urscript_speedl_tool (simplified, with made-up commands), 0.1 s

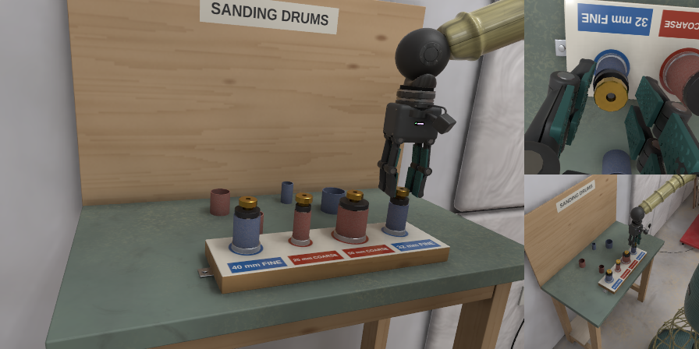R 271 195 682, 0 100 0, -99 0 -11, 40. Camera 1180, 1 27 96, 100 -5 0

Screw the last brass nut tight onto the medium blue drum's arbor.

speedl(in_tool([0.000, -0.001, 0.000, -0.01, 0.00, -0.03]), a=5)
rq_move(164)
